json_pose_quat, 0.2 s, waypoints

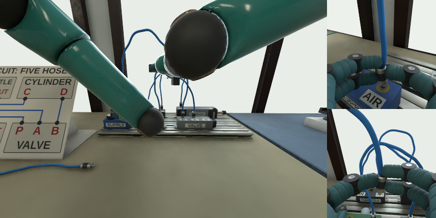R 585 -9 251, 99 10 -5, 10 -99 1, 5, tips 0 -13 129, 12 9 130, -12 10 132. L 647 176 96, 81 58 -11, 58 -81 -9, 4, tips 0 12 129, 12 -7 131, -12 -11 131. Base. Camera 200 2 232, 96 2 -28, 2 -100 0
{"right": {"position": [0.585, -0.009, 0.251], "rotation": [0.031, -0.725, -0.040, -0.687], "gripper": 0.005, "thumb": [0.000, -0.013, 0.129], "index": [0.012, 0.009, 0.130], "middle": [-0.012, 0.010, 0.132]}, "left": {"position": [0.647, 0.176, 0.096], "rotation": [0.235, -0.718, -0.196, -0.625], "gripper": 0.004, "thumb": [0.000, 0.012, 0.129], "index": [0.012, -0.007, 0.131], "middle": [-0.012, -0.011, 0.131]}, "base": [0.000, 0.000, 0.000]}

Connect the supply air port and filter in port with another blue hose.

{"right": {"rotation": [0.032, -0.725, -0.040, -0.687], "gripper": 0.000, "thumb": [0.000, -0.004, 0.125], "index": [0.012, 0.002, 0.126], "middle": [-0.012, 0.001, 0.127]}, "left": {"position": [0.650, 0.178, 0.090], "rotation": [0.236, -0.718, -0.195, -0.625], "gripper": 0.000, "thumb": [0.000, 0.002, 0.123], "index": [0.012, 0.001, 0.126], "middle": [-0.012, -0.001, 0.125]}}
